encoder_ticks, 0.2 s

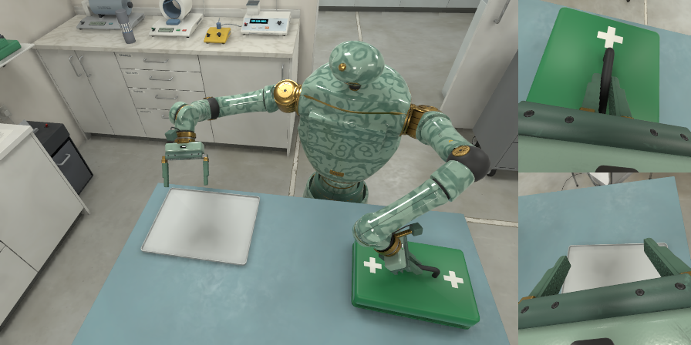R joints 70 70 -28 101 -119 83 -26, 612 -393 241, 70 32 -64, 42 -91 0, 110. L joints 127 21 -132 85 -132 130 107, 554 305 102, -14 73 -67, 98 18 0, 14. Torso joints 203. Base. Camera 1100 92 931, -63 -30 -72, -39 92 -4
2842,2843,1734,3194,693,2995,1749,110,3488,2282,542,3019,542,3522,3265,14,203,0,0,2048

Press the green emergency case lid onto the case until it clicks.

2841,2843,1734,3194,693,2994,1749,110,3484,2282,543,3019,541,3521,3268,0,203,0,0,2048
